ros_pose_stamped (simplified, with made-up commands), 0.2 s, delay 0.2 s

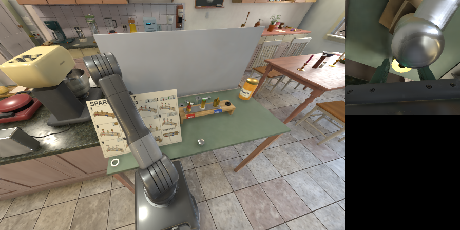R 630 214 26, -11 17 -98, -84 -54 0, 53. Base. Head -14 46. Camera -89 -18 662, 68 -17 -72, -24 -97 0
pose: {position: {x: 0.6300, y: 0.2144, z: 0.0258}, orientation: {x: -0.873, y: 0.477, z: 0.090, w: 0.050}}
gripper: {position: 0.0534}
base: {forward: 0.0000, left: 0.0000, turn_left: 0.000}
head: {pan: -0.239, tilt: 0.798}

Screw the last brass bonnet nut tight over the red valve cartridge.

pose: {position: {x: 0.6299, y: 0.2144, z: 0.0260}, orientation: {x: -0.873, y: 0.476, z: 0.092, w: 0.053}}
gripper: {position: 0.0012}
base: {forward: 0.0000, left: -0.0002, turn_left: 0.000}
